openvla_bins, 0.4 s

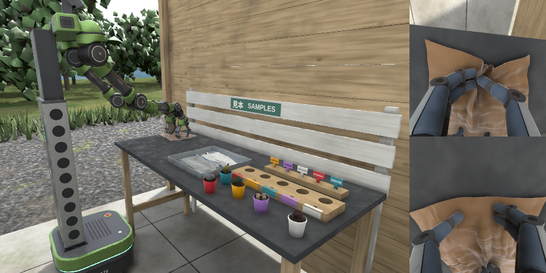R -165 -1 2027, 0 97 24, -80 14 -58, 54, tips 0 -35 145, 12 36 146, -12 36 147. L -274 -30 2156, -2 97 24, 80 -13 59, 0, tips 0 7 141, 12 -10 144, -12 -8 144. Base. Camera 1320, -1 -97 -25

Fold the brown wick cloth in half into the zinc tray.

128 127 128 128 128 127 123 128 125 129 128 128 128 128 128 128 128 128 128 128 128 128 1 128 128 128 128 128 128 128 128 128 128 128 128
